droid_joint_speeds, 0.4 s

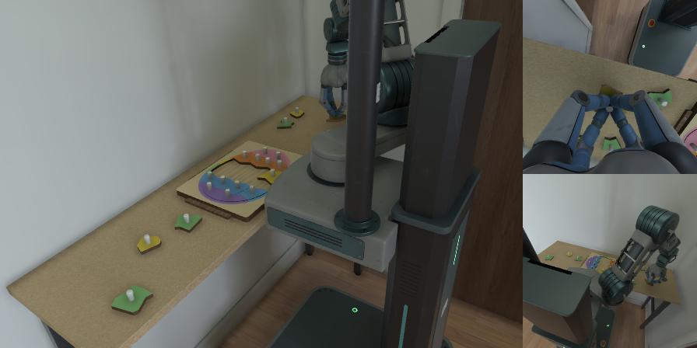R joints 111 -70 20 116 0 44 -99, 268 -384 873, 0 0 -100, 52 85 0, 9, tips 0 -13 157, 13 0 157, 0 14 157, -15 0 156. Torso joints 566. Base. Camera -339 800 1454, 53 -67 -52, -81 -58 -8

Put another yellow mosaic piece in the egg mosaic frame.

[-0.25, -0.39, -0.45, 0.53, 0.00, -0.07, 1.69, 1.00, 0.000, 0.000, 0.000, 0.000, 0.000, 0.000, 0.000, 0.000, 0.000, 0.000, 0.000, 0.000, 0.000, 0.000, 0.000, 0.000]
